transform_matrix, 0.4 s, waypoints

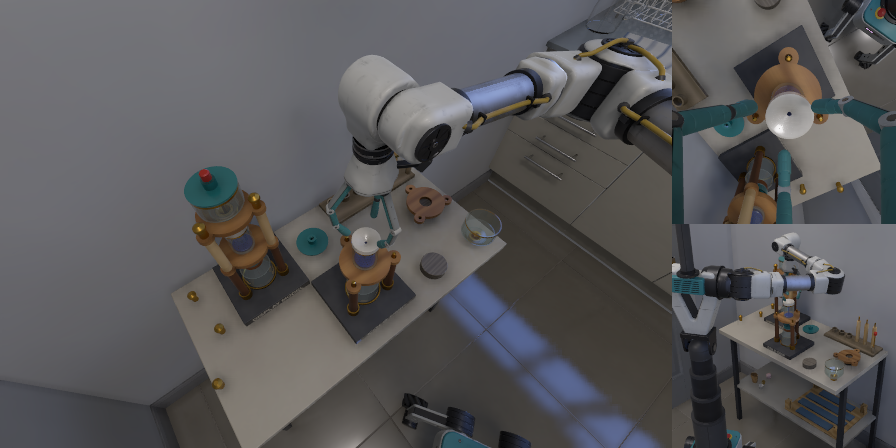R 498 -299 302, 0 1 -100, 0 100 1, 65, tips 0 -38 199, 34 20 199, -33 20 199. Base. Camera 395 33 835, 26 -50 -83, -92 -40 -4
matrix: -1.000 -0.002 0.002 0.498 -0.002 1.000 0.008 -0.299 -0.002 0.008 -1.000 0.302; gripper: 0.065; thumb: 0.000 -0.038 0.199; index: 0.034 0.020 0.199; middle: -0.033 0.020 0.199
base: 0.000 0.000 0.000

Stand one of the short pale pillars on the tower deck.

matrix: -1.000 -0.002 0.029 0.525 -0.002 1.000 -0.008 -0.385 -0.029 -0.008 -1.000 0.289; gripper: 0.043; thumb: 0.000 -0.026 0.198; index: 0.020 0.012 0.198; middle: -0.020 0.012 0.198
